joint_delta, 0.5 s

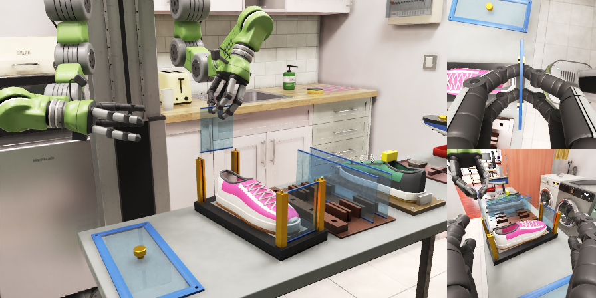R joints 26 -1 40 63 124 -121 52, 560 -160 272, 34 93 -15, 94 -35 0, 126, tips 19 -74 147, 18 74 147, -18 74 147, -18 -74 147. L joints 1 -14 77 59 94 -148 83, 503 73 262, 7 -51 -86, -99 -13 0, 0, tips 18 6 146, 18 -7 145, -18 -7 146, -18 6 146. Torso joints 826. Base. Camera 1422 -411 448, -85 46 -27, 48 88 -2

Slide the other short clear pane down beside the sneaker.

Rt500500500i500500500r500500500 L505498483510490511481500t500471480i501541467m501539471r501463474 B500500500
